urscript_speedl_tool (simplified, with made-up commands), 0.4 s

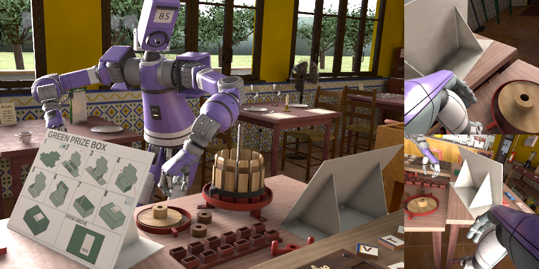R -504 392 1516, 34 94 6, 18 0 -98, 34, tips 15 22 124, 23 71 125, 7 71 125, -10 41 66. L -69 454 1216, 7 98 18, 91 -14 38, 34, tips 14 -22 124, 23 -71 126, 6 -71 125, -10 -40 66. Base. Camera 616, 1 22 98, 100 -3 0

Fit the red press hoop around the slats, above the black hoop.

right: speedl(in_tool([0.028, 0.015, 0.029, -0.03, 0.01, 0.13]), a=5)
right: rq_move(166)
right: set_thumb([0.000, 0.000, 0.000])
right: set_index([0.000, 0.000, 0.000])
right: set_middle([0.000, 0.000, 0.000])
right: set_ring([0.000, 0.000, 0.000])
left: speedl(in_tool([-0.005, -0.005, 0.036, 0.00, 0.00, 0.00]), a=5)
left: rq_move(164)
left: set_thumb([0.000, 0.000, 0.000])
left: set_index([0.000, 0.000, 0.000])
left: set_middle([0.000, 0.000, 0.000])
left: set_ring([0.000, 0.000, 0.000])
set_base([0.001, -0.001, -0.001])
